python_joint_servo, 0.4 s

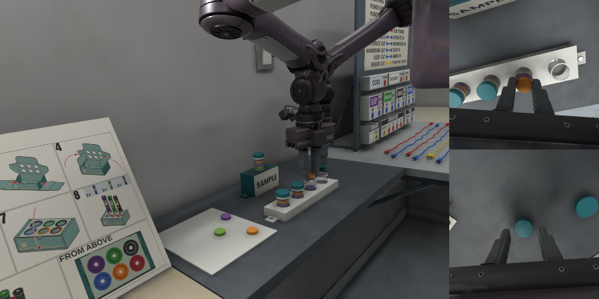R joints 95 47 -124 95 -59 1 87, 476 -275 38, 0 0 -100, 76 -66 0, 40. L joints 86 -1 -108 88 -72 -3 160, 393 -71 65, 0 0 -100, -32 -95 0, 23. Torso joints 782. Base. Camera -10 601 324, 71 -67 -23, -70 -71 -9
right.servo_j([1.658, 0.828, -2.169, 1.654, -1.031, 0.014, 1.526])
right.gripper.move(0.040)
left.servo_j([1.509, -0.013, -1.878, 1.527, -1.262, -0.051, 2.784])
left.gripper.move(0.023)
torso.move(0.782)
base.move(0.000, 0.000, 0.000)

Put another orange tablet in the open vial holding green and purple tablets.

right.servo_j([1.639, 0.820, -2.170, 1.637, -1.015, 0.008, 1.521])
left.servo_j([1.503, -0.012, -1.882, 1.524, -1.257, -0.056, 2.780])
left.gripper.move(0.020)
